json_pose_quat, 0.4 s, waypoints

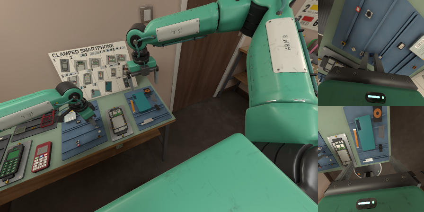R 566 -171 197, 0 -1 -100, -1 -100 1, 110. L 590 127 34, 0 0 -100, 90 44 0, 18. Base. Camera 126 -34 555, 60 -29 -75, -44 -90 0
{"right": {"position": [0.566, -0.171, 0.197], "rotation": [0.007, 1.000, -0.007, 0.001], "gripper": 0.110}, "left": {"position": [0.590, 0.127, 0.034], "rotation": [0.001, 0.531, 0.848, -0.001], "gripper": 0.018}, "base": [0.000, 0.000, 0.000]}

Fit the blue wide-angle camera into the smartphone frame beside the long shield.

{"right": {"position": [0.566, -0.172, 0.197], "rotation": [0.006, 1.000, -0.007, 0.001]}, "left": {"position": [0.591, 0.127, 0.021], "rotation": [-0.001, 0.544, 0.839, 0.000]}, "base": [0.000, 0.000, 0.001]}
